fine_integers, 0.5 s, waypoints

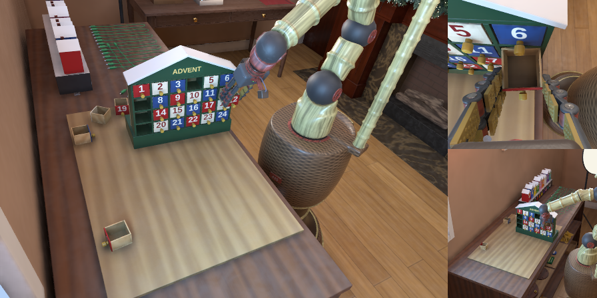R 360 -159 198, -14 -49 -86, -97 26 1, 49. Camera 1095 444 778, -58 -48 -65, -70 70 11
35974,-15877,19779,16310,-21243,4403,4913

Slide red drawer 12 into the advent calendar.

35848,-17127,20155,15893,-22150,3706,4349
